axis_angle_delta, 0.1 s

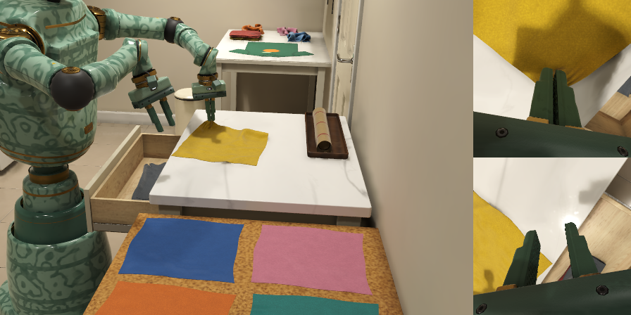R 447 -137 971, 37 1 -93, -65 -71 -27, 28. L 497 226 880, 8 2 -100, -94 -33 -8, 2. Base. Camera 874 -1492 1461, -15 91 -38, 99 17 2

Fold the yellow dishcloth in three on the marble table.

right position: 0.0 0.0 0.0
left position: 0.7 -1.8 0.1; rotation: -0.54 -0.08 -0.84 0.6; gripper: 0.4
base: -0.3 1.1 0.5
